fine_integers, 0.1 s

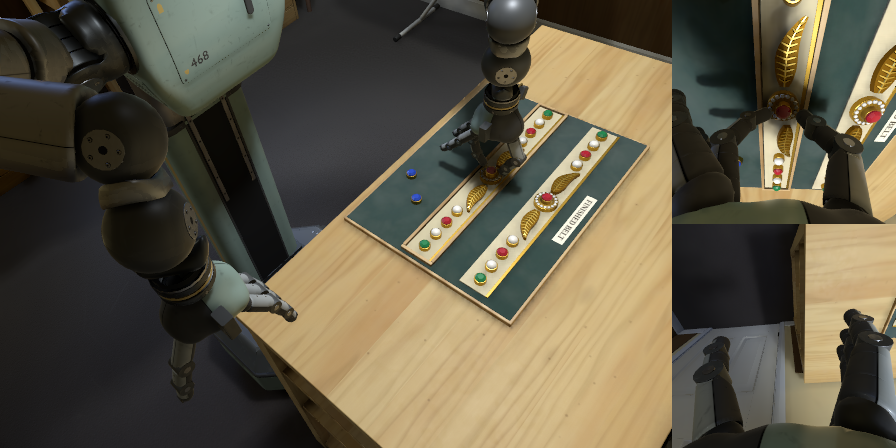R 511 -327 263, 0 0 -100, 0 100 0, 126, tips 0 -75 145, 23 74 147, 0 74 147, -23 74 147. L 493 280 54, 0 0 -100, 100 1 0, 28, tips 0 24 145, 23 -102 129, 0 -22 147, -23 -100 132. Base. Camera 849 -377 822, -51 36 -78, 71 69 -15
51059,-32677,26289,-4,-31393,-6,12610,0,-7530,14509,2303,7363,14674,0,7363,14674,-2303,7363,14674,49315,27970,5417,22103,22316,36,2798,0,2365,14487,2303,-10218,12921,0,-2203,14660,-2303,-9971,13177,0,0,0

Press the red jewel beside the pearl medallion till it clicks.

51028,-32671,26306,-5,-31385,-19,12610,0,-7528,14510,2303,7360,14675,0,7360,14675,-2303,7360,14675,49265,27997,6146,22109,22325,39,2794,0,2342,14477,2303,-10189,12974,0,-2254,14654,-2303,-10371,12780,-1,-8,-2
